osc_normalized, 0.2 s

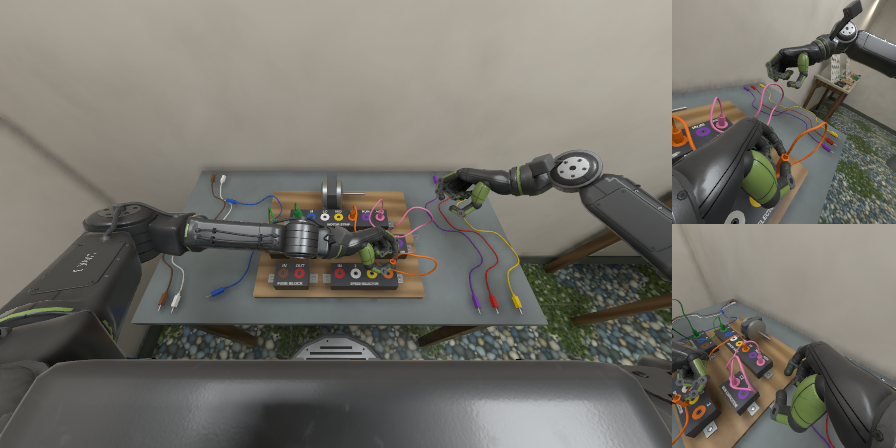R 434 -260 151, -25 54 -81, 91 42 0, 12, tips 17 28 107, 17 66 108, 7 43 74, -10 40 66, -21 39 59. L 304 -132 104, -45 -68 -58, -83 56 -1, 2, tips 18 -34 107, 19 -57 108, 7 -45 63, -10 -44 56, -22 -42 51. Base. Head 0 56. Camera 93 -2 583, 56 0 -83, 0 -100 0

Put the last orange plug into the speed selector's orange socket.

[0.000, 0.000, 0.000, 0.000, 0.000, 0.000, 0.76, 0.000, 0.000, 0.000, 0.000, 0.000, 0.000, 0.000, 0.000, 0.000, 0.000, 0.000, 0.000, 0.000, 0.000, 0.000, -0.003, -0.003, -0.073, -0.013, 0.001, 0.000, 1.00, -0.007, 0.031, 0.033, -0.007, -0.027, 0.036, 0.000, -0.007, -0.006, 0.000, 0.000, 0.000, 0.000, 0.000, 0.000, 0.000, 0.000, 0.000, 0.000, 0.000]
